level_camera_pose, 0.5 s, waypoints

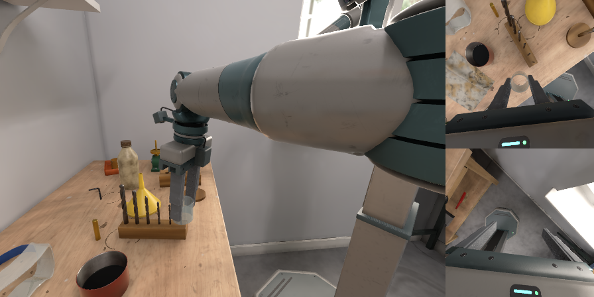R 396 82 1072, 0 100 0, 74 0 67, 128. L -80 273 397, -10 99 4, 38 0 93, 47. Base. Camera 407, 1 30 95, 100 -4 0
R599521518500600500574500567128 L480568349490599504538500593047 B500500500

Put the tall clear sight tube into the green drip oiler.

L460548395491599505544500590042
